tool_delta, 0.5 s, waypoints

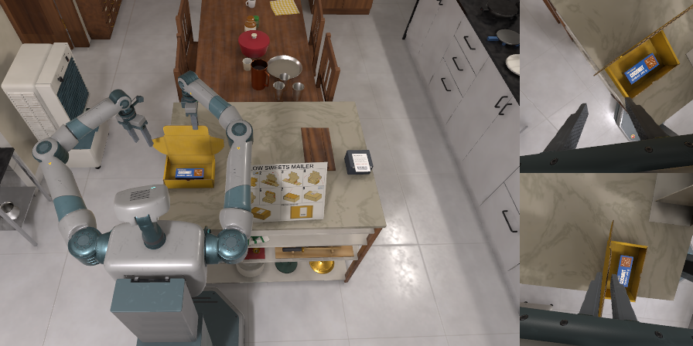R -260 1341 1209, 0 100 -4, 3 -4 -100, 17. L -499 1382 1139, 16 99 -3, 90 -15 -41, 74. Base. Camera 1637, 3 82 57, 100 -3 0

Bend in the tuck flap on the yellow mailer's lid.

R500503523518500500483 L553482507498501506500 B500500500
